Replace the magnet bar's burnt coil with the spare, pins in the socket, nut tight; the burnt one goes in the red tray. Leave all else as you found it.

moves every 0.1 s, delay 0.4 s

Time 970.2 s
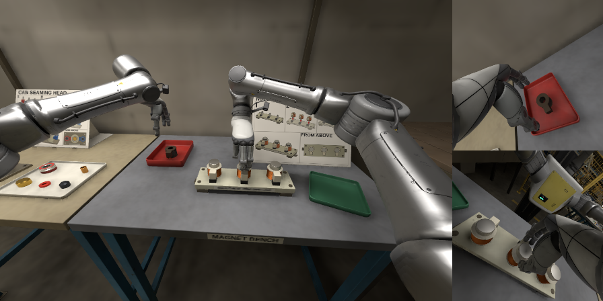C529 R516573363499600500503500400046t513519634i526581635m507582635r489543571e580528337 L436558402500600500506500400089t510502634i526396635m507396635r489456571e392532302

Rt501504501i500495500m500495500
R500500498i500495500
R500501499t501504500i500495500m500495500
Rt501505500i500495500m500495500
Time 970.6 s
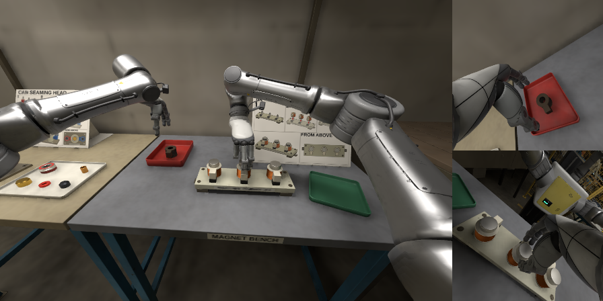C529 R516573363500600500505500400046t513519634i526581635m507582635r489543571e579528337 L436558402500600500506500400089t510502634i526396635m507396635r489456571e392532303

R501500499t501505500i500495500m500495500
Rt500499500i500497500m500495500
R500500498t500502500i500498500m500499500
Rt501513497i499495498m500496498r500500498
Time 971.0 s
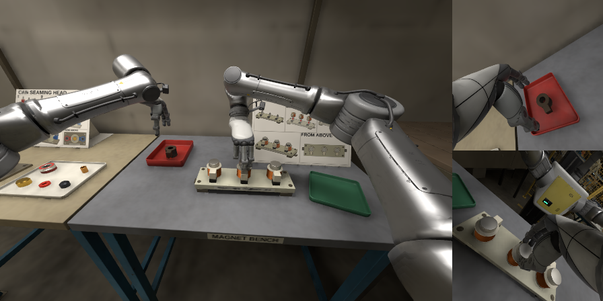C529 R516573363500600500505500400034t514524634i526575636m507575635r489543571e579528337 L436558402500600500506500400089t510502634i526396635m507396635r489456571e392532303

R500500499500504500500t502523494i498491497m500492496r500500497
R500500499500509500500t503529492i498488497m499489496r500500497
R500499499500518500500t503527492i498487497r500500497
R500499498500528500500t502527492r500500497
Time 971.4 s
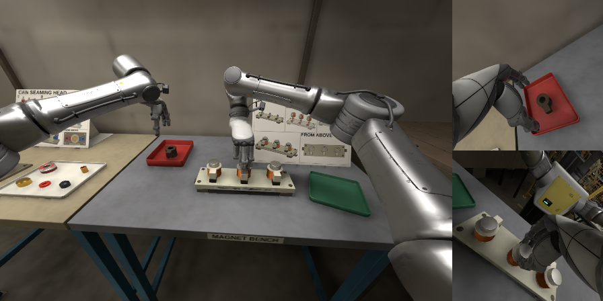C529 R516573363500600500505500400032t514524634i526573636m507572635r489543571e579528337 L436558402500600500506500400089t510502634i526396635m507396635r489456571e392532303

R500500498500540500500t502526492r500500497e528495489
R500500498500550500500t502527492r500501497
R500499499501555501500t502527492r500501497
R500499499501557501500t502527492r500501497e545489473
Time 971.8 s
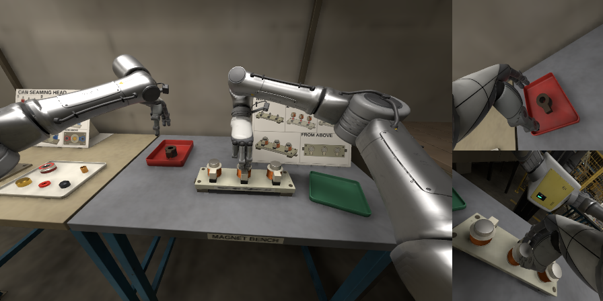C529 R516574363501600500481500402029t515526634i526572636m506571635r489544567e584528335 L436558402500600500506500400089t510502634i526396635m507396635r489456571e392532302

R500500499500557501500t502527492r500501497
R500500499500556501500t502527492e536481468
R500500499501555501500t502527492r500501499
R500500499502554501500t502527492r500501499e521474470
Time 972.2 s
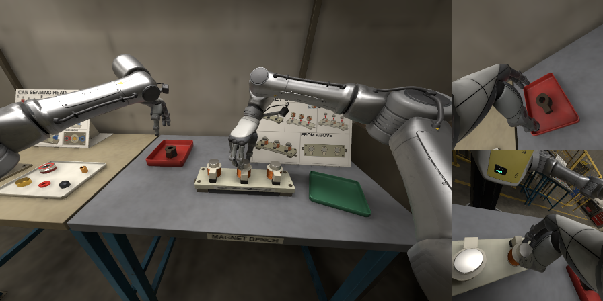C529 R515574363502600500420501440029t514526634i526572636m506571635r489545563e600523327 L436558402500600500506500400089t510502634i526396635m507396635r489456571e392532302

R500500499501551501500t502527492i498487496e512472474
R500500498501548501500t501526492
R499500498501547501500t501526492
R499500498501548500500t501526492m501491497
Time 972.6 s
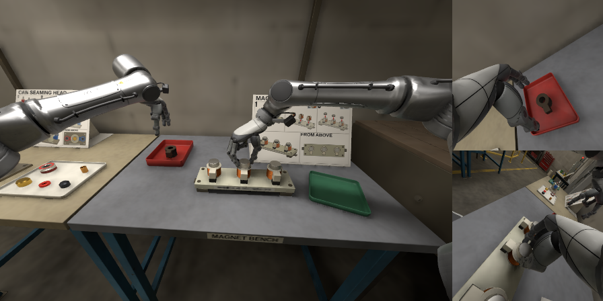C529 R516574364502600500401502514029t515526634i526572636m506570635r489546561e612514314 L436558402500600500506500400089t510502634i526396635m507396635r489456571e392532303

R499500498501549500500t501527492
R499500498502552500500t501526492e475488513
R498500499501554500500t501526492
R498500499501556499500t501526492
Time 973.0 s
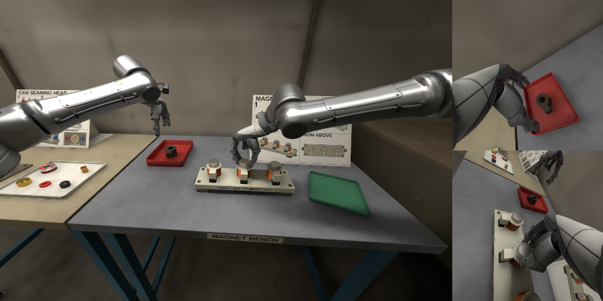C529 R516574364501600499432501573029t515526634i526572635m506571635r489546560e613507309 L436558402500600500506500400089t510502634i526396635m507396635r489456571e392532303

R498500499501556499500t501526492e444478519
R498500499501556498500t501527492
R498499499500556498500t501527492e437479513
R499499499500556499500t501527492e437481508
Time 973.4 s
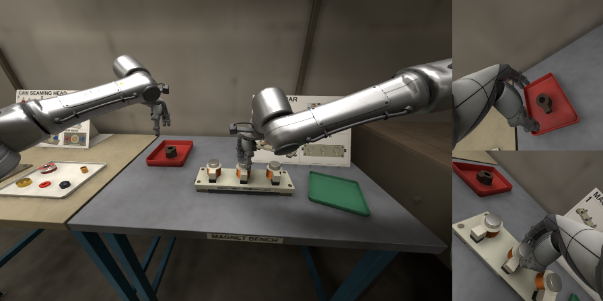C529 R516574364499600499501501600029t514526634i526572635m507571635r489546560e601501315 L436558402500600500506500400089t510502634i526396635m507396635r489456571e392532303

R499499500500553499500t501527492
R499499500500544498500t501527492
R499499500500531498500t501527492
R499499500500516499500t501527492
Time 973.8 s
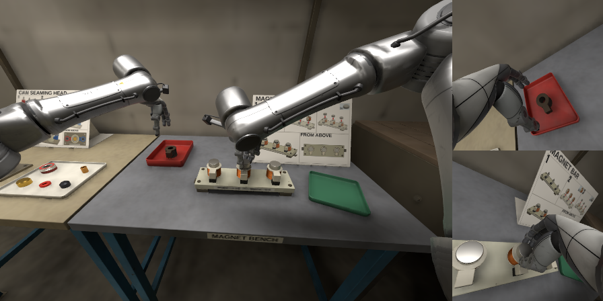C529 R516574364499600500572501570029t514525634i526572635m507571635r489546560e578492319 L436558402500600500506500400089t510502634i526396635m507396635r489456571e392532303

R499499500501506500500t501527492
Rt501527492
Rt501527492
R499499501500499500500t500518496i499492498m500494498
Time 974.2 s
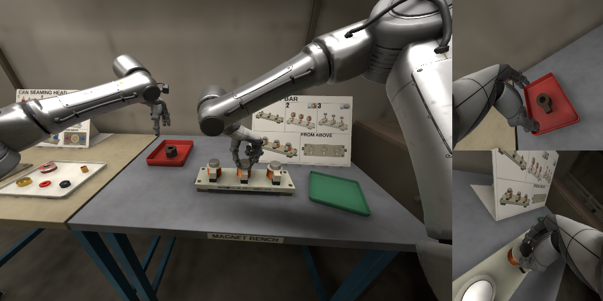C529 R517574363500600500595500530029t515526634i526572635m507571635r489546560e567491320 L436558402500600500506500400089t510502634i526396635m507396635r489456571e393532303

R500499501500496500500t500504499i500498499m500498499
R500499501500491500500t500499500i500501500m500501500
R499499501500483500500e509499498
R499499500500472500500t500500499i500501500m500501500
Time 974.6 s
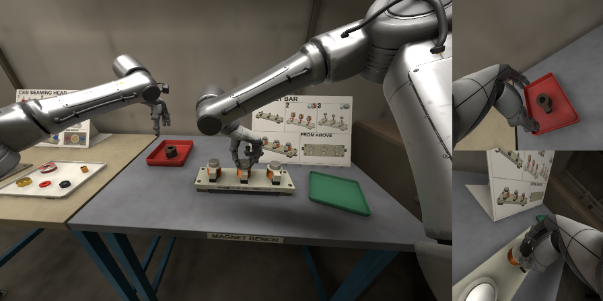C529 R516574363500600500596500530029t514526634i526572635m507571635r489546560e566491321 L436558402500600500506500400089t510502634i526396635m507396635r489456571e392532303

R500499499500459500500t500499500i500501500
R501498499500450501500t500497500i500504500m500503500
R501498499500446501500t499494500i500507500m500508499r500498504e554514492
R500498499500445501500t499496500m500509500r500497507
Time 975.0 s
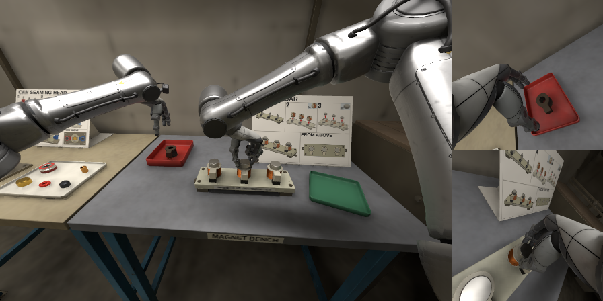C529 R516574364501600500586500551034t514524634i526574635m507574635r489546560e571491319 L436558402500600500506500400089t510502634i526396635m507396635r489456571e393532303

R500499499500445501500t500499500i500504500m500505500r500497507e555522487
R500498499500446502500r500499506
R500498499500445502500r500500504
R500498499500446502500r500501503e537519486
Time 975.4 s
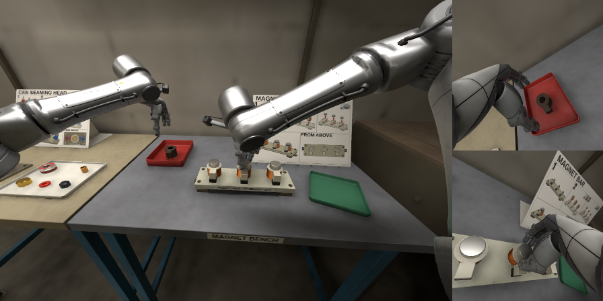C529 R516574364501600499529500596045t513519634i526580635m507581635r489544564e591496316 L436558402500600500506500400089t510502634i526396635m507396635r489456571e392532303

R500499499500449502500
R500498499500451502500
R500499500500454501500
R499498500500456501500e502522513
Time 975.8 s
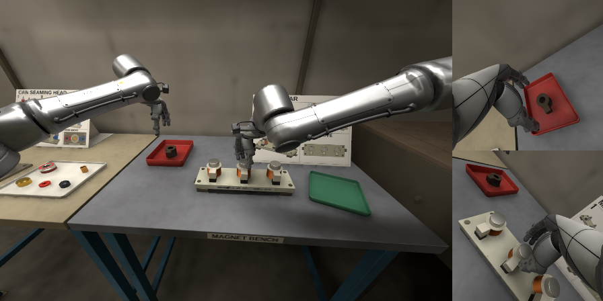C529 R516573364502600500454501589046t513520634i526582635m507582635r489543570e609504310 L436558402500600500506500400089t510502634i526396635m507396635r489456571e392532303

R499498499499455501500e499534523
R499499498498450501500
R499499498498446501500
R498499497498445501500e468523535
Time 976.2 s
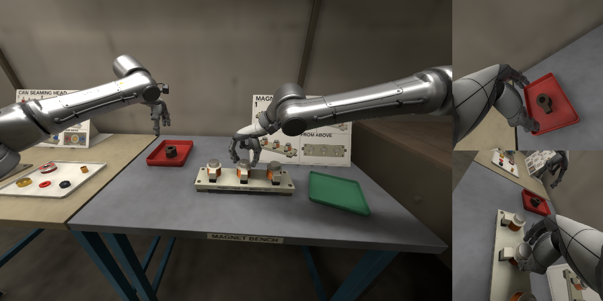C529 R516573364502600501409501541046t513520634i526582635m507582635r489544571e614509310 L436558402500600500506500400089t510502634i526396635m507396635r489456571e392532303

R498499497498445500500
R498498497499445500500
R499499497499445499500e451515532
R499499497499445499500
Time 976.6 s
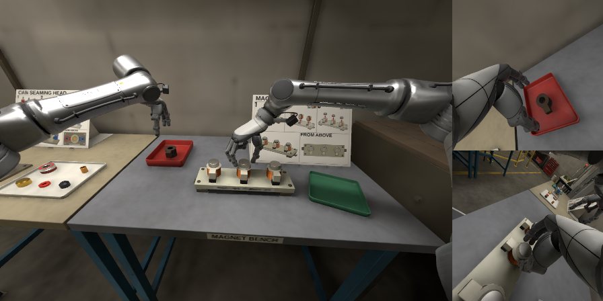C529 R516573364500600501405501470046t513520634i526582635m507582635r489544571e608521321 L436558402500600500506500400089t510502634i526396635m507396635r489456571e392532303

R499499498499446499500e449504522
R499499498499450498500
R499498498499462498500
R499499498499480498500
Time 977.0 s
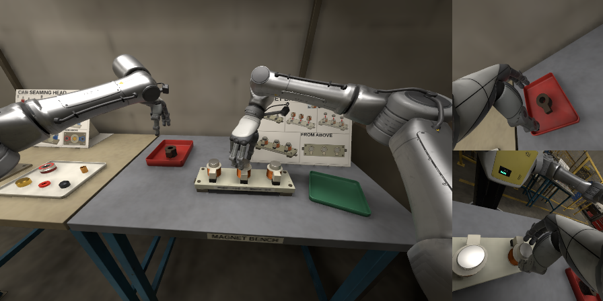C529 R516573363499600502453501412046t513520634i526582635m507582635r489544571e591527332 L436558402500600500506500400089t510502634i526396635m507396635r489456571e392532303

hold
R501499498500499499500
hold
hold
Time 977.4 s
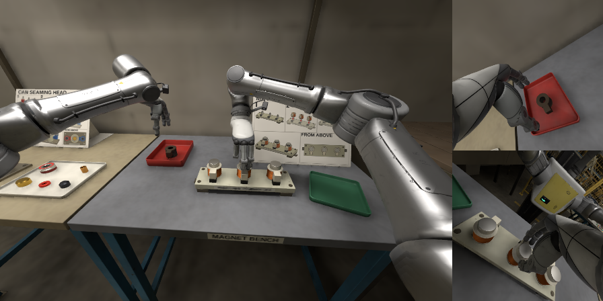C529 R516573363499600500504500400046t513520634i526582635m507582635r489544571e579528337 L436558402500600500506500400089t510502634i526396635m507396635r489456571e392532303

R499500499t500503500i500497500m500497500
Rt501505500i500495500m500495500e495499501
R500501499
Rt501504500i500495500m500495500
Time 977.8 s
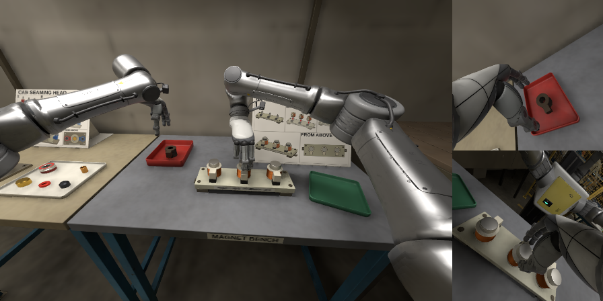C529 R516573363500600500505500400046t513520634i526582635m507582635r489544571e579528337 L436558402500600500506500400089t510502634i526396635m507396635r489456571e392532303

Rt501504500i500495500m500495500
Rt500499500i500495500m500495500
R500500499i500495500m500495500
R500500499500501500500t500501500i500499500m501500500
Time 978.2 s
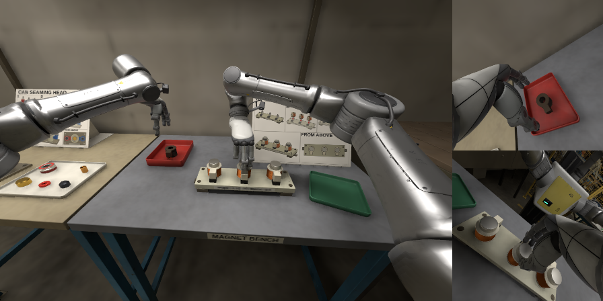C529 R516573363500600500505500400036t514524634i526576635m507577635r489544571e579527337 L436558402500600500506500400089t510502634i526396635m507396635r489456571e392531303

R500500499500504500500t501511498i499496498m500496498r500500499
R500500499500509500500t502521495i498491497m499492496r500500497
R500500499500518500500t502527492i498487496m499488495
R500499499500528500500t502525493r500500497
R500499498501540500500t502525493r500500497e528494489
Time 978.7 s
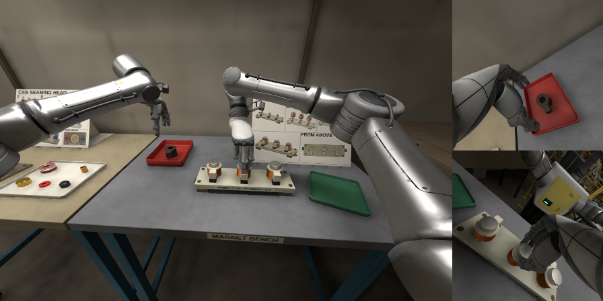C529 R516573363500600500504500400033t514523634i526573636m507573635r489544571e579527337 L436558402500600500506500400089t510502634i526396635m507396635r489456571e392532303

R500499498501550501500t502524493r500500497
R500499499500555501500t502525493m500490497r500500497e543490478
R500499499500556501500t502525493r500501497
R500499499501556501500t502525493r500501497e540483470
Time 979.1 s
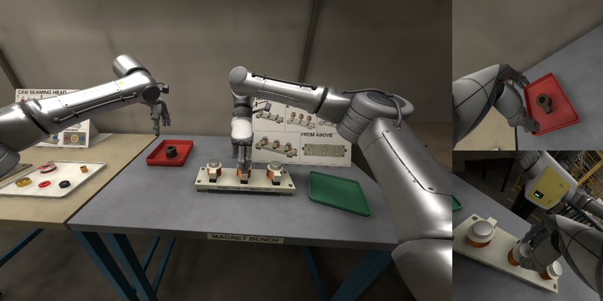C529 R516574363501600500474500403029t515526634i526572635m507572634r489544567e587526334 L436558402500600500506500400089t510502634i526396635m507396635r489456571e392531302

R500499499501556501500t502525493r500501497
R500499500501555501500t501525493r500501498
R500500500501553501500t501525493e519475471
R500500500501550501500t501525493i498488497r500501499
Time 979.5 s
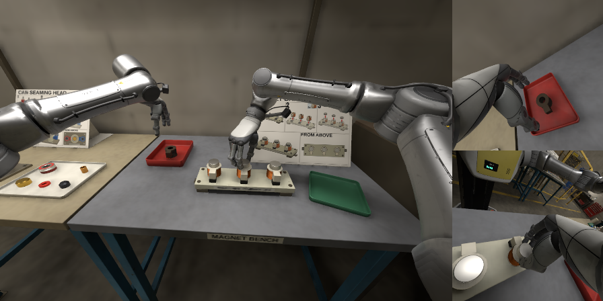C529 R515574363502600500414501449029t514526634i526572635m507571634r489544563e604520323 L436558402500600500506500400089t510502634i526396635m507396635r489456571e392532303

R500500499501547501500t501525493e503475481
R500500499501546500500t501525493
R499500499501546500500t501525493
R499500499502548500500t501525493
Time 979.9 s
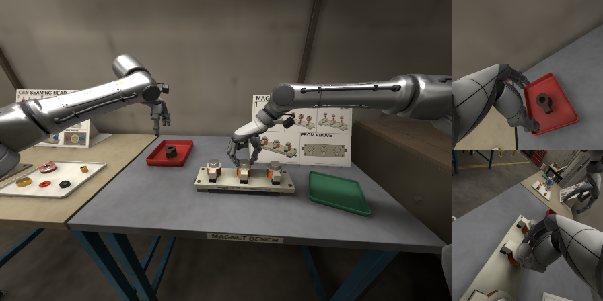C529 R516574364501600499403501523029t515526634i526572635m507572635r489546561e613510312 L436558402500600500506500400089t510502634i526396635m507396635r489456571e392532303

R500500499502551500500t501525493e476489512
R499500499501554499500t501525493
R499500499501556499500t501525493
R499500500501557499500t501525493e444477518
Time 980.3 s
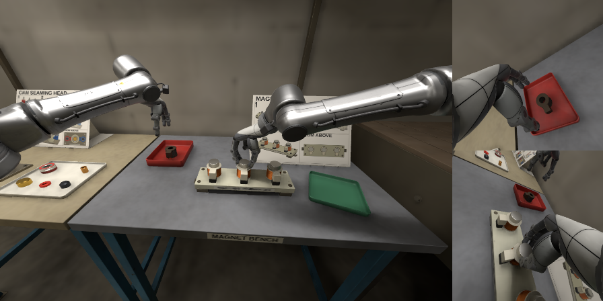C529 R516574364500600499431501572029t514526634i526572635m507571635r489546560e612505308 L436558402500600500506500400089t510502634i526396635m507396635r489456571e392532303

R500499500500556498500t501526493i498489497
R500499499500556498500t501526492
R499500499500556498500t501526492e436483510
R499500499500554498500t501526492e439484505
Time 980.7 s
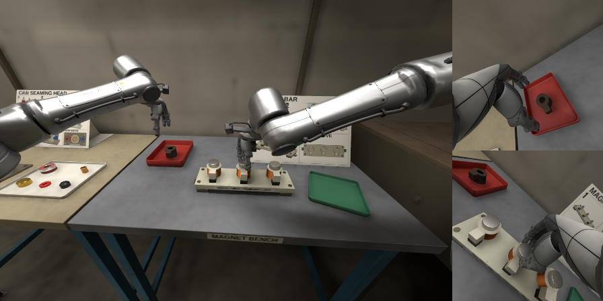C529 R516574364499600500509500600029t514525634i526571635m507571635r489546560e595497315 L436558402500600500506500400089t510502634i526396635m507396635r489456571e392532303

R499499499500544498500t501526492
R500499499500533498500t501526493
R500499500500518499500t501525493
Rt501525493
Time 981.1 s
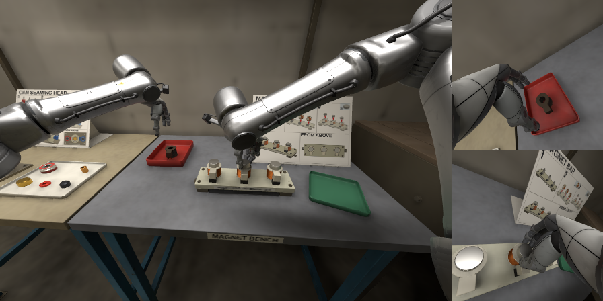C529 R516574364499600500577501564029t514525634i526571635m507571635r489546560e572490318 L436558402500600500506500400089t510502634i526396635m507396635r489456571e392532303

Rt501525493
Rt500526493
Rt500518496i499492498m500493498
R500499500500497499500t500505499i500498499m500498499
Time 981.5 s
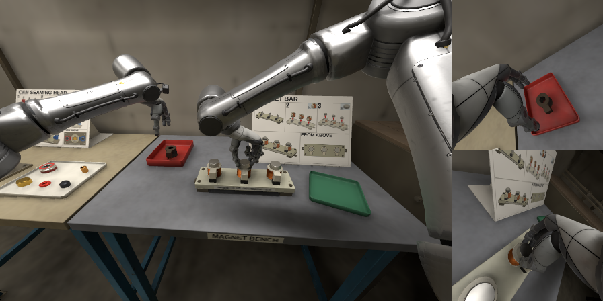C529 R517574364500600500596500529029t514526634i526571635m507572635r489546560e565489319 L436558402500600500506500400089t510502634i526396635m507396635r489456571e392532303

R500499500500492500500t500499500i500501500m500501500
R499499500500483500500
R500499500500473500500i500501500m500501500
R500499499500460500500t500499500i500501500e532503496
R500498499500450500500t500497500i500503500m500502500
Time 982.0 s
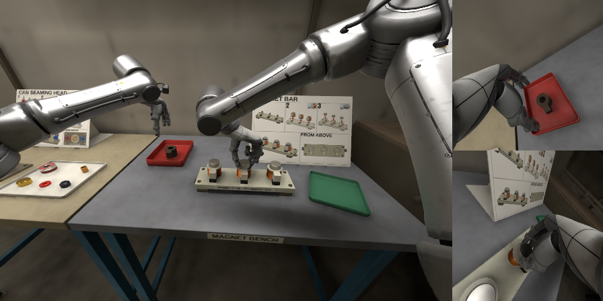C529 R516574364500600500595500532031t514525634i526572635m507572635r489546560e566489319 L436558402500600500506500400089t510502634i526396635m507396635r489456571e392532303

R501498499500446500500t499494499i500508500m500508499r500499504
R501498499500445501500t499495500m500508500r500499506e557519491
R500499499500445501500t500499500m500505500r500499506
R500498498500445501500r500499506
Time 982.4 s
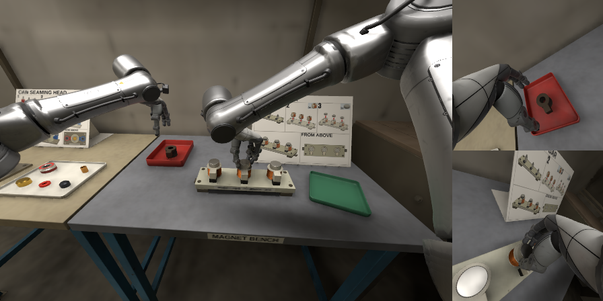C529 R516574364500600500572500569035t514523634i526574635m507574635r489546560e578490317 L436558402500600500506500400089t510502634i526396635m507396635r489456571e392532303

R500499498500445501500r500499505e548524485
R501499499500446501500
R500498500500449501500r500499502
R500498500500452502500
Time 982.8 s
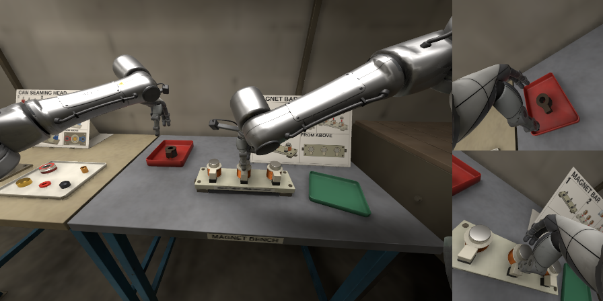C529 R515574364501600500503500600047t513518634i526581635m507582635r489545567e600498313 L436558402500600500506500400089t510502634i526396635m507396635r489456571e392532303

R500498500499454502500
R500499499499455501500e505524513
R498499499500453501500e502540525
R499500498499449501500
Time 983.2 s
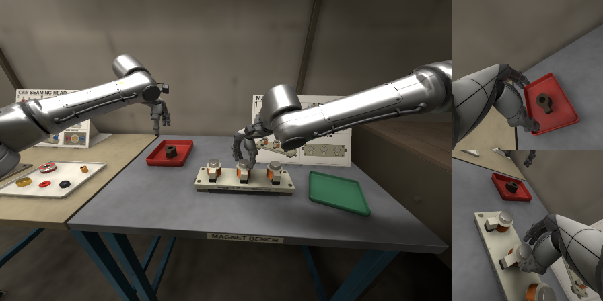C529 R515573364502600500434501575046t513519634i526581635m507582635r489543571e612504308 L436558402500600500506500400089t510502634i526396635m507396635r489456571e392532303

R499499498499446501500
R498498497499445500500
R498498497498444500500
R499499497498444500500e455519535
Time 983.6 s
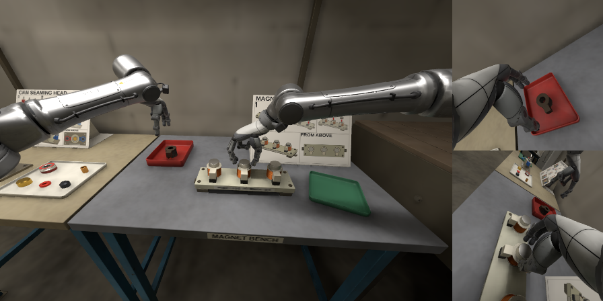C529 R516573364501600501402501520046t513519634i526581635m507582635r489543572e613516315 L436558402500600500506500400089t510502634i526396635m507396635r489456571e392532303

R499499498498444499500
R499499498499445499500e448509527
R499499497499446499500e449504522
R499499497499450499500
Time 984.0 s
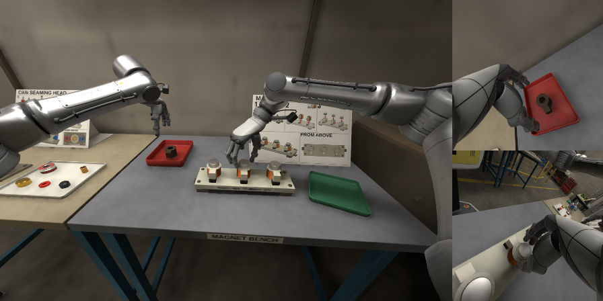C529 R516573364500600501416500445046t513519634i526581635m507582635r489543572e601525327 L436558402500600500506500400089t510502634i526396635m507396635r489456571e392532303

R499499498500460499500
R500499498500478498500
R500499498
hold
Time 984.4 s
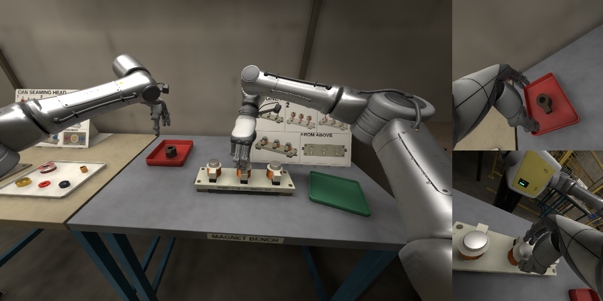C529 R516573363499600501478500403046t513519634i526581635m507582635r489543572e583528335 L436558402500600500506500400089t510502634i526396635m507396635r489456571e392531302

hold
Rt500503500i500498500m500498500
R500500499t501505500i500496500m500496500
Ri500496500m500496500e496499501
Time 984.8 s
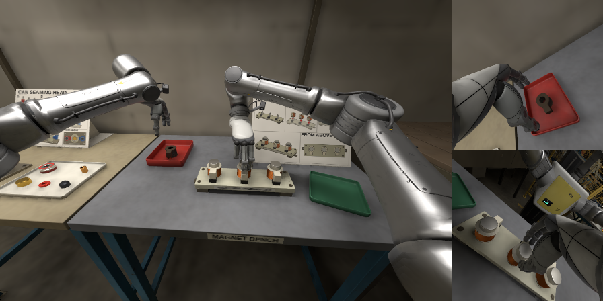C529 R516573363500600500505500400046t513519634i526581635m507582635r489543572e579529337 L436558402500600500506500400089t510502634i526396635m507396635r489456571e392532303

R500501499t501504500i500496500m500496500
Rt501504500i500496500m500496500
Ri500496500m500496500
R500500498t500499500i500496500m500496500
Ri500501500m500496500
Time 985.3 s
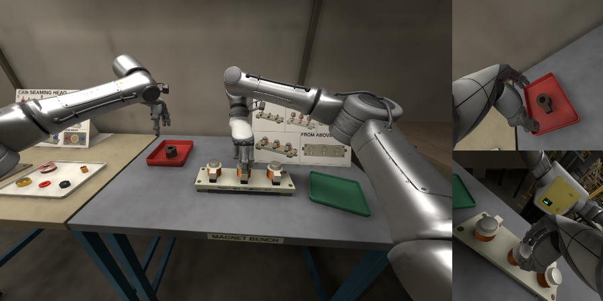C529 R516574363501600500505500400038t514524634i526577635m507578635r489543572e579528337 L436558402500600500506500400089t510502634i526396635m507396635r489456571e392532302

R500500499500503500500m500495500
R500499499500509500500t501507499i499498500m500499500
R500499499500518500500t501515497i499493499m500496498r500500497
R501499499500528501500t501517496i499491498m500494497e518498494
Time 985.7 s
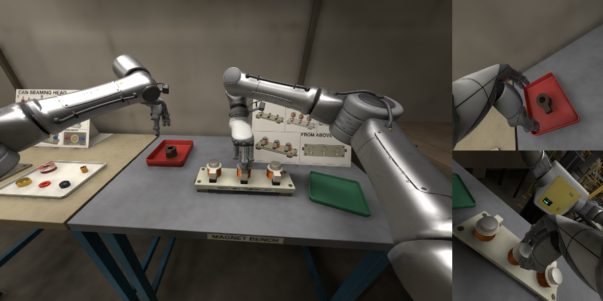C529 R516574363501600500505500400033t514524634i526574635m507573635r489543572e579528337 L436558402500600500506500400089t510502634i526396635m507396635r489456571e392532303

R501499499500540501500t501518496i499491498m500492497r500500497
R500499499500550500500t501520495i498490498m500491497r500500497e538493483
R500499499500555500500t502522494i498489497m499490496r500500497
R500499499501556501500t502525493i498488497m499489496r500500497e544487473
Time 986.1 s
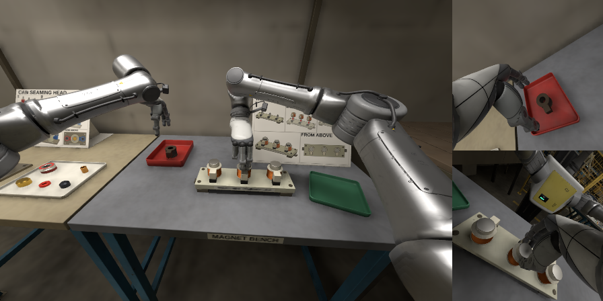C529 R516574363501600500487500401031t514525634i526573635m507572635r489543570e583528335 L436558402500600500506500400089t510502634i526396635m507396635r489456571e392532302

R500499499501556501500t502525493r500501497
R500499499501556501500t502525493r500501497
R500499499501555501500t502525493r500501497e530479469
R500499499501554501500t502525493m500490497
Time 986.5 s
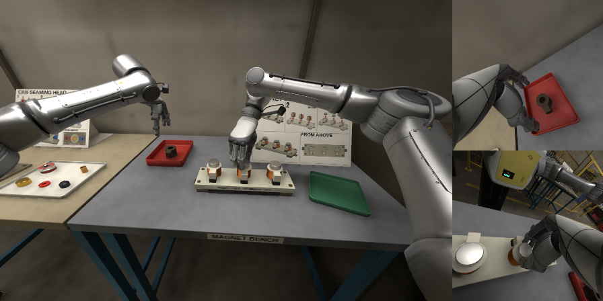C529 R515574363502600500426501433030t515526634i526573635m507571635r489543566e600523327 L436558402500600500506500400089t510502634i526396635m507396635r489456571e392532303

R500499499501551501500t502525493r500501498e511471474
R499499499502548501500t501525492m500490496
R499499499502547501500t501525493r500502499
R499499499502548501500t501525493
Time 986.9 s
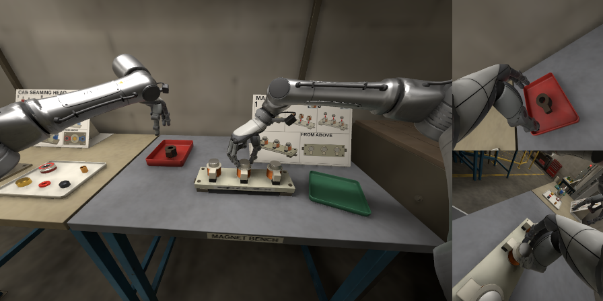C529 R516574364502600499400502505029t515526634i526573635m506571635r489544562e612514314 L436558402500600500506500400089t510502634i526396635m507396635r489456571e392532303

R499499499501549500500t501525492e485490506
R499500499501552500500t501525492
R499499499501554499500t501525492
R499499499501556499500t501525493m500491497e451480520
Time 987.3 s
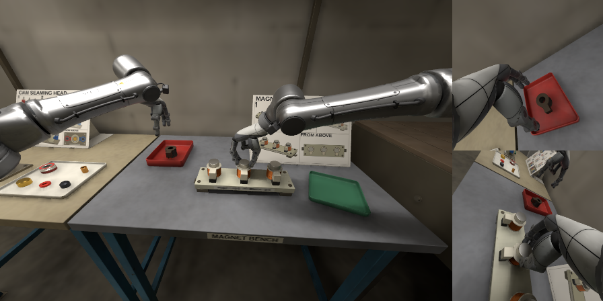C529 R516574364501600499426501567029t514526634i526572635m507571635r489546561e613507309 L436558402500600500506500400089t510502634i526396635m507396635r489456571e392532303

R498499500501556499500t501525493
R499499500501556498500t501526493e439477516
R499499500500556498500t501526493
R499499499500556498500t501527492i499490497m499492497e436481509
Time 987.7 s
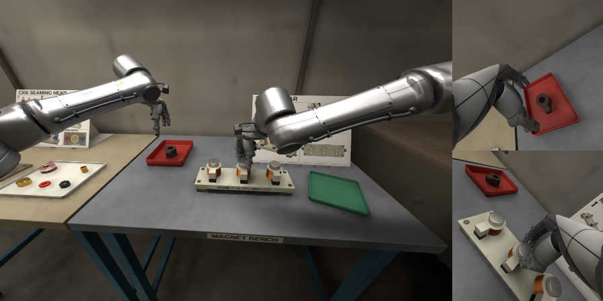C529 R516574364499600499491501600029t514526634i526572635m507571635r489547560e601501314 L436558402500600500506500400089t510502634i526396635m507396635r489456571e392532303

R499499499500553498500t501527492
R499499499501544498500t501527492
R499499500500531499500t501526493
R499499500500516499500t501526493
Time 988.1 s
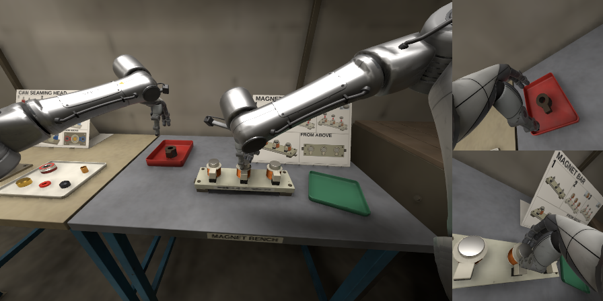C529 R516574364499600499565501576030t514525634i525571635m507571635r489547560e578492319 L436558402500600500506500400089t510502634i526396635m507396635r489456571e392532303

Rt501525493
Rt501525493
Rt501525492i498488496m500490496
R500499501t500516496i499492498m500494498
